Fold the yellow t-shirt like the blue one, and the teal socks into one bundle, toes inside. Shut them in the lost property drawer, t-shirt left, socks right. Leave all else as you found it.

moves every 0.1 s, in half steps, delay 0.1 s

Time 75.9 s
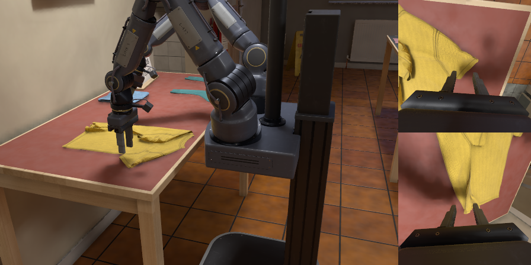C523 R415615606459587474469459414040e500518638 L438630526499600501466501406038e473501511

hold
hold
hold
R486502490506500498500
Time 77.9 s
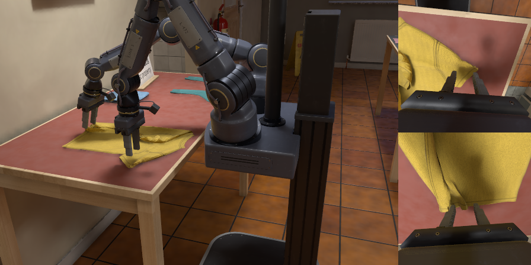C523 R386632591476597508466500406043e472544599 L441630525500600500466500406038e473501511

hold
R499504503
R495510504
R493516505
R494518502
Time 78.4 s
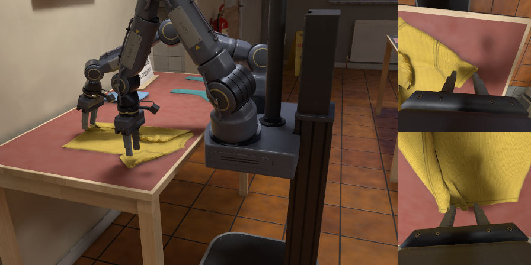C523 R385634592476597508466500406043e471547599 L441630525500600500466500406038e473501511

R498520501
R500520500
R501518502
R503516501
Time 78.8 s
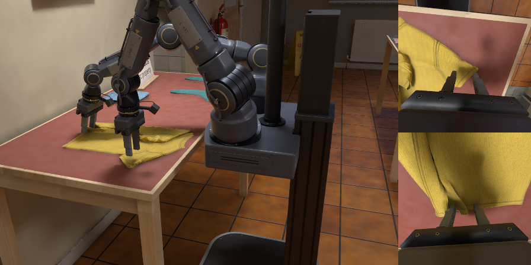C523 R384638592476597508466500406043e470551599 L441630525500600500466500406038e473501511

R503508501
hold
hold
R504502505500500500506
R505502507500500500512
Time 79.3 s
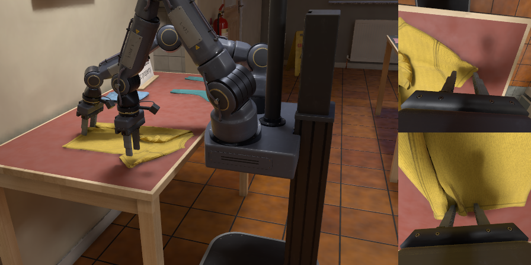C523 R384639592475597508466500406043e470551599 L441630525500600500466500406038e473501511

R505502509
R505502509500500500518
R505502509
R507502508500500500506
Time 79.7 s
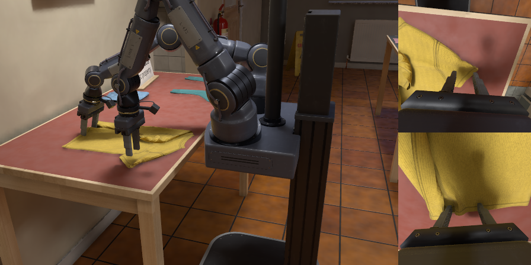C523 R385639594475597508466500406066e470551600 L441630525500600500466500406038e473501511

R507502508
R507502508500500500506
R505502509
R505502509499500498506
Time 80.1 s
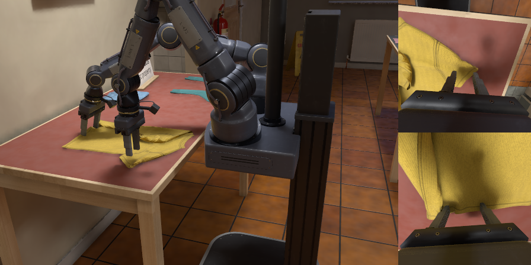C523 R385639595475596508466500406072e470550601 L441630525500600500466500406038e473501511

R507502508
R506502506500500500500
hold
hold
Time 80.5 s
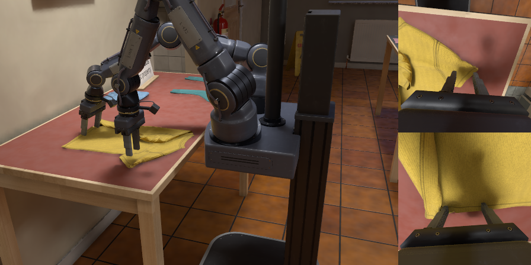C523 R385639596475597508466500406078e471549602 L441630525500600500466500406038e473501511

R503502503
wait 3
R505490502
R505478502
R508466504
R512466504 L502498499
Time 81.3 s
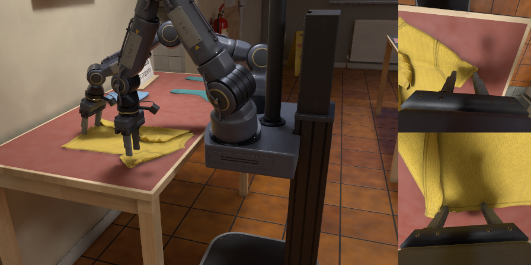C523 R386636596476597508466500406078e471546602 L441630525500600500466500406038e473501511

R516470509e508476516
R519478512
R526486520
R533494529
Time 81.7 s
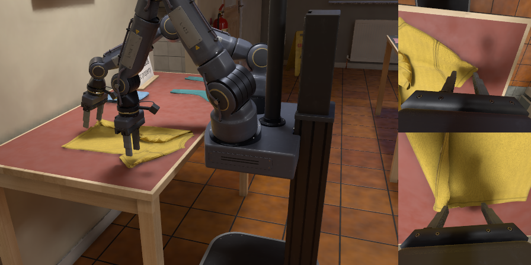C523 R389631598475597508466499406078e474540606 L441630525500600500466500406038e473501511

R535500534
R535502534
R528506524
R519512519
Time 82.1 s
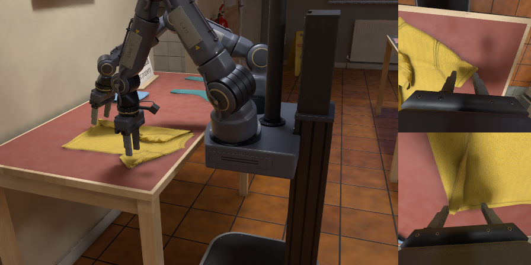C523 R396632605475597508466500406078e477534610 L441630525500600500466500406038e473501511

R513520512
R509526507
R503520497
R498506488
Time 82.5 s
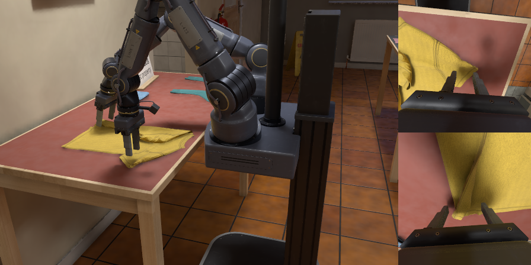C523 R398636607476597508466500406078e477536611 L441630525500600500466500406038e473501511

R496498482
R495498480
R495498480
R495498479
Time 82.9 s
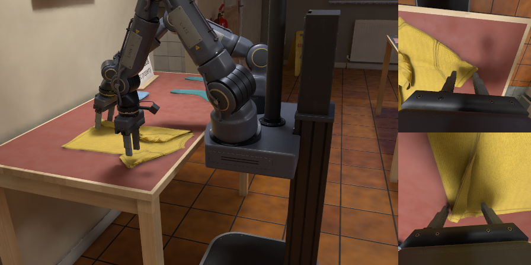C523 R397636603476597508466500406078e476537609 L441630525500600500466500406038e473501511

R495494479
R494492477
R494490477
R494490477
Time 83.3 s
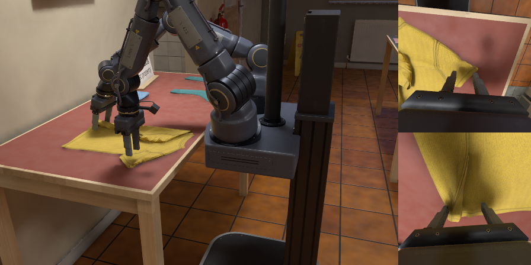C523 R395636599476597508466500406078e475537606 L441630525500600500466500406038e473501511

R493490475
R493494473
R491496474
R493498473
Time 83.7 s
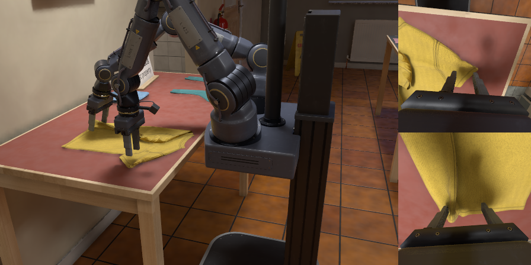C523 R393634593476597508466500406078e474539602 L441630525500600500466500406038e473501511

R493502473
R493506473
R493506473
R493502473
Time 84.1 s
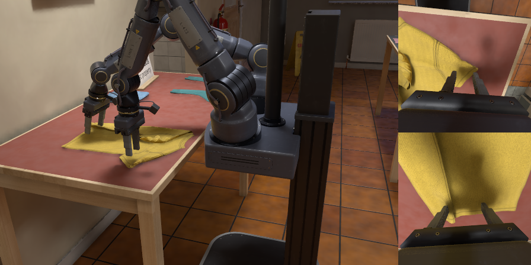C523 R391635587476597508466500406078e473542598 L441630525500600500466500406038e473501511

R491502475
R489498476
R488496479
R489494481501500502500
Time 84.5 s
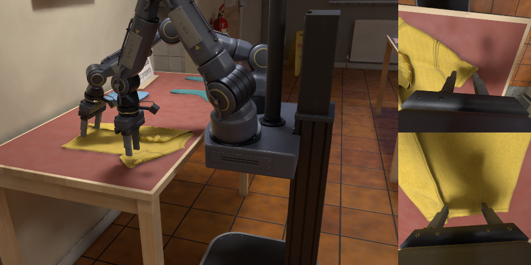C523 R389636582476597508466500406078e472546594 L441630525500600500466500406038e473501511

R490492482501500504500
R491488486502500506500
R490482489
R490480491501500504500
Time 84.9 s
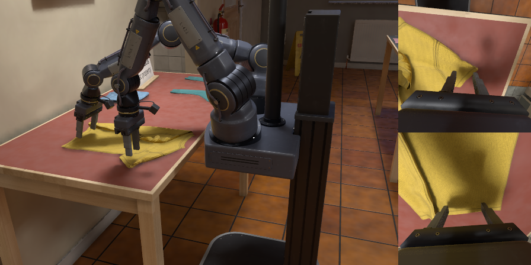C523 R386634579473596509466500406078e472547591 L441630525500600500466500406038e473501511

R493482492501500504500
R494484494501500504500
hold
R500496500
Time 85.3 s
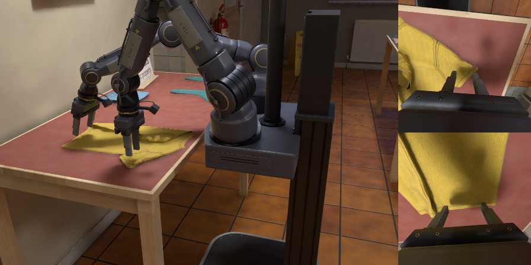C523 R384630577471595510466500406078e472547590 L441630525500600500466500406038e473501511

hold
R503498501
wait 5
R498500488501500504490 L503502501
R491502475502500506476 L502504499
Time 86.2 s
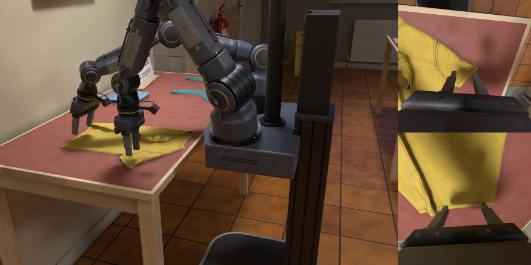C523 R383631575470595511466500406078e472547589 L441631525500600500466500406038e473501511

R485506463503500508500 L502506499
R481506458503500508467 L504506499
R480506456503500508500 L504506499
R479506459503500508486 L503506497
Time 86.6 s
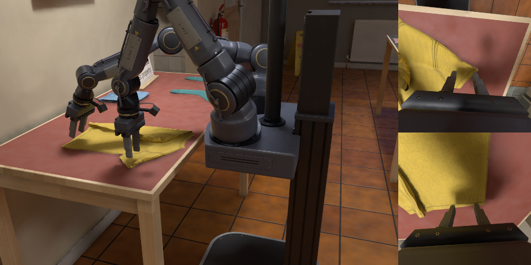C523 R379632568466593512466500406040e471553582 L441632524500600500466500406038e472502511

R482506462503500508500 L502506499
R487504469503500508500 L502504499
R494500483
L503500501
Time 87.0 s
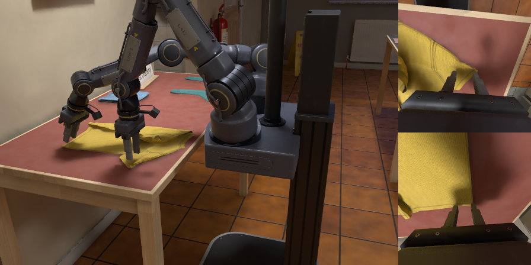C523 R376633561462591514466500406030e471561577 L441633524500600500466500406038e471503512

hold
hold
R503498501
hold
R503502501 L503502501
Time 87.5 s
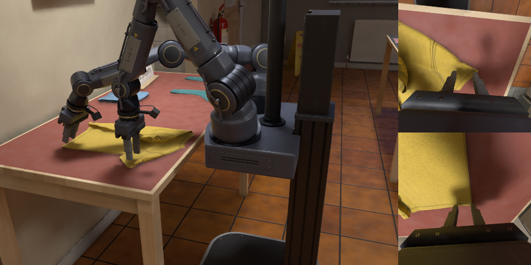C523 R376633561462591514466500406030e471561577 L441634524500600500466500406038e471503512

R503508503 L501510502
R501516504 L501518502
R501520504 L501522502
R503520501 L501522502
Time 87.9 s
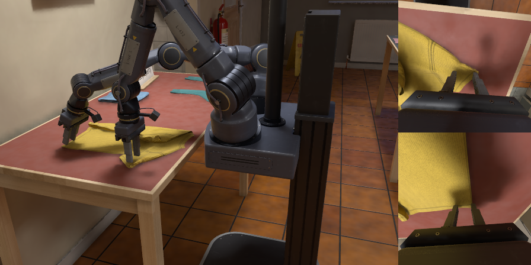C523 R375637561462591514466500406030e470564577 L441637524500600500466500406038e468505513

R503516501 L501520504
R504512501 L503514501
hold
hold
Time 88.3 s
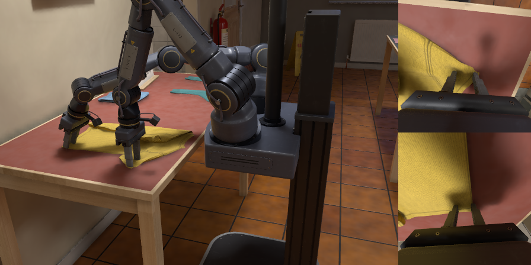C523 R375639561461591514466500406030e470565577 L441640524500600500466500406038e466507514

hold
R505504502500500500493 L503502503500500500492
R506504504499500498490 L505502507500500500490
R506504506 L505502509500500500490
R507504508 L505502509
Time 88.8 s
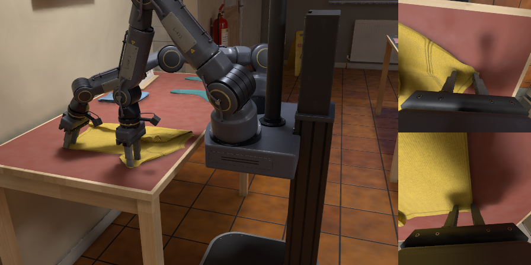C523 R376639562462591514466500406020e470565577 L441640525500600500466500406031e466507516

R506504506500500500495 L505502509
R507504508500500500490 L505502509502500499490
R506504506 L506502511502500499490
R506504506500500500495 L506502511500500500490
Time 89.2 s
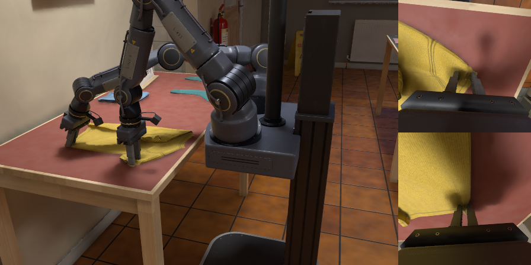C523 R376639563461591514466500406010e470563578 L441640527500600500466500406029e466507516

R507504508500500500495 L508502510
R508504510 L507502508
R505504509499500498500 L506502506
R505504507
